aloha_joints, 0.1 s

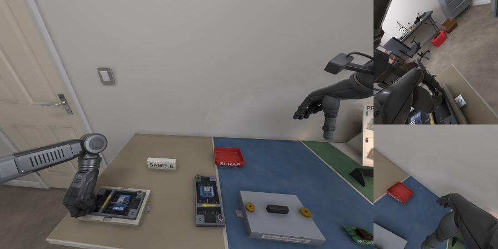R joints 116 57 -67 93 -100 96 -147, 535 -327 310, 0 0 -100, 100 0 0, 96, tips 15 -12 123, 21 106 124, 4 106 125, -13 107 122, -28 104 102. L joints 114 62 -114 95 114 -111 -149, 383 384 42, 0 0 -100, 100 -3 0, 9, tips 14 -33 124, 24 -57 125, 6 -56 125, -10 -43 56, -22 -42 51. Torso joints 189. Base. Camera 168 8 498, 87 9 -48, 10 -100 -2
[1.983, 1.083, -1.989, 1.666, 1.994, -1.931, -2.599, 0.09, 0.014, -0.033, 0.124, 0.024, -0.057, 0.125, 0.006, -0.056, 0.125, -0.010, -0.043, 0.056, -0.022, -0.042, 0.051, 2.021, 1.000, -1.169, 1.625, -1.752, 1.683, -2.564, 1.00, 0.015, -0.012, 0.123, 0.021, 0.106, 0.124, 0.004, 0.106, 0.125, -0.013, 0.107, 0.122, -0.028, 0.104, 0.102, 0.189, 0.000, 0.000, 0.000]

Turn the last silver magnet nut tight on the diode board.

[2.008, 1.062, -2.019, 1.716, 1.919, -1.951, -2.741, 0.00, 0.016, -0.047, 0.119, 0.022, -0.047, 0.122, 0.006, -0.050, 0.122, -0.010, -0.042, 0.057, -0.021, -0.042, 0.051, 2.019, 1.000, -1.170, 1.626, -1.753, 1.681, -2.563, 1.00, 0.015, -0.012, 0.123, 0.021, 0.106, 0.124, 0.004, 0.106, 0.125, -0.013, 0.107, 0.122, -0.028, 0.104, 0.102, 0.189, 0.000, 0.000, 0.000]
